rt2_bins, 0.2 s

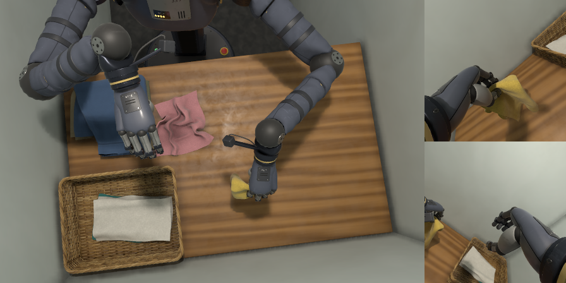R 537 7 482, 48 14 -87, 83 25 50, 40, tips 15 19 124, 21 74 126, 4 74 126, -12 75 122, -27 76 109. L 646 258 233, 19 -1 -98, -98 3 -19, 3, tips 20 -45 121, 24 -64 127, 3 -60 126, -12 -54 122, -28 -55 109. Base. Camera 604 134 1169, -10 0 -100, -2 100 0

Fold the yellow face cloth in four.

0 128 128 128 128 128 128 149 128 128 128 128 128 128 128 128 128 128 128 128 128 128 128 145 127 133 128 127 130 255 128 128 128 128 128 128 128 128 128 128 128 128 128 128 128 128 128 128
